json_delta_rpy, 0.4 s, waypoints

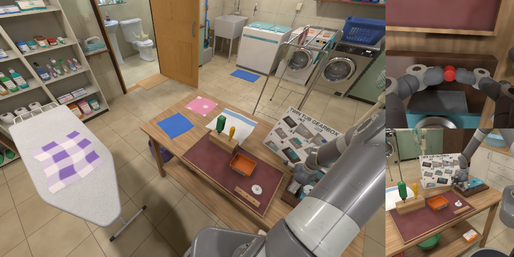R 492 -314 834, 0 0 -100, 85 -53 0, 12, tips 0 -19 157, 30 94 176, 0 16 159, -30 94 176. Base. Camera 20 169 1680, 69 11 -71, 16 -99 0

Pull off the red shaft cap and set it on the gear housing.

{"arm": {"position": {"x": 0.2, "y": -0.6, "z": -3.9}, "grip": 0.00, "thumb": {"thumb_x": 0.0, "thumb_y": -1.0, "thumb_z": 0.0}, "index": {"index_x": 0.0, "index_y": 0.1, "index_z": -0.1}, "middle": {"middle_x": 0.0, "middle_y": 0.0, "middle_z": 1.0}, "ring": {"ring_x": 0.0, "ring_y": 0.1, "ring_z": -0.1}}, "base": {"forward": 0.1, "left": 0.0, "turn_left": 0.0}}
